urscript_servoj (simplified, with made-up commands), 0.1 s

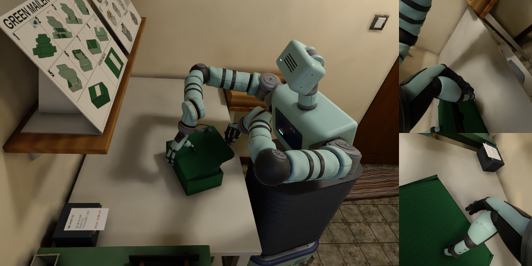R joints 104 51 -71 101 107 -96 88, 553 -60 90, -27 -8 -96, 92 27 -29, 81, tips 15 -8 103, 18 89 104, 3 90 105. L joints 119 39 -80 134 83 -69 66, 348 -82 108, 23 4 -97, -14 99 0, 0, tips 13 -33 105, 17 -43 106, 4 -42 106. Torso joints 119. Base. Camera 776 648 824, -29 -72 -64, -95 31 8
right: servoj([1.8077, 0.8845, -1.2455, 1.7685, 1.8735, -1.6823, 1.5285])
right: rq_move(0)
right: set_thumb([0.015, -0.008, 0.103])
right: set_index([0.018, 0.089, 0.104])
right: set_middle([0.003, 0.090, 0.105])
left: servoj([2.0782, 0.6773, -1.3935, 2.3311, 1.4421, -1.2092, 1.1474])
left: rq_move(255)
left: set_thumb([0.013, -0.033, 0.105])
left: set_index([0.017, -0.043, 0.106])
left: set_middle([0.004, -0.042, 0.106])
set_torso([0.119])
set_base([0.000, 0.000, 0.0000])

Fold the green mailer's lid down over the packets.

right: servoj([1.7591, 0.9155, -1.2366, 1.8635, 1.7255, -1.6180, 1.5742])
right: set_thumb([0.016, -0.006, 0.103])
left: servoj([2.0834, 0.6746, -1.3960, 2.3258, 1.4368, -1.2169, 1.1448])
left: set_thumb([0.014, -0.043, 0.101])
left: set_index([0.017, -0.036, 0.103])
left: set_middle([0.004, -0.039, 0.104])
set_base([0.000, 0.000, 0.0002])
